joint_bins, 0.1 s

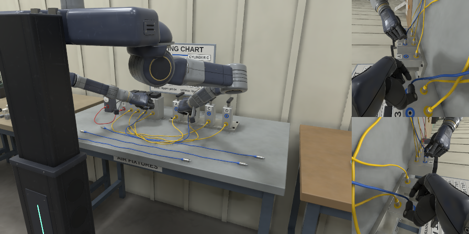R joints 34 77 -113 67 -39 9 58, 670 -96 930, 77 1 -64, 0 100 1, 2, tips 18 34 107, 19 59 108, 6 44 74, -10 41 66, -21 39 59. L joints 43 70 -108 62 -9 22 25, 670 143 930, 77 -13 -63, -1 98 -21, 2, tips 17 -34 107, 18 -59 108, 7 -44 74, -10 -40 66, -21 -40 59. Torso joints 646. Base. Camera -538 -563 1366, 86 39 -33, 41 -91 0

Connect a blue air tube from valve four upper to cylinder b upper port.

128 128 128 128 128 128 128 0 128 129 128 128 127 128 128 128 128 128 128 128 128 128 128 128 128 128 127 128 128 128 0 128 127 128 128 129 128 128 128 128 128 128 128 128 128 128 128 128 128 128
